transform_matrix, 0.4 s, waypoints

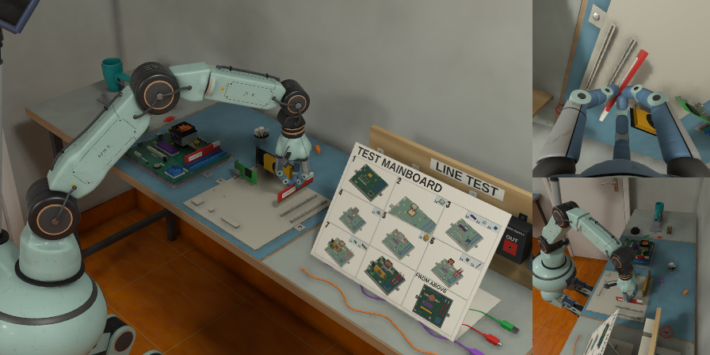R 542 -244 73, 4 -2 -100, 1 100 -2, 3, tips 0 -12 146, 7 5 146, -5 5 146. Base. Camera -658 -1385 1148, 58 61 -54, 72 -69 0
matrix: -0.999 0.005 0.040 0.542 0.004 1.000 -0.019 -0.244 -0.040 -0.019 -0.999 0.073; gripper: 0.003; thumb: 0.000 -0.012 0.146; index: 0.007 0.005 0.146; middle: -0.005 0.005 0.146
base: 0.000 0.000 0.000

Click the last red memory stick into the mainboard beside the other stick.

matrix: -0.873 0.025 0.488 0.525 -0.023 0.996 -0.090 -0.104 -0.488 -0.090 -0.868 0.122; gripper: 0.000; thumb: 0.000 -0.003 0.142; index: -0.001 -0.001 0.141; middle: 0.003 -0.002 0.139
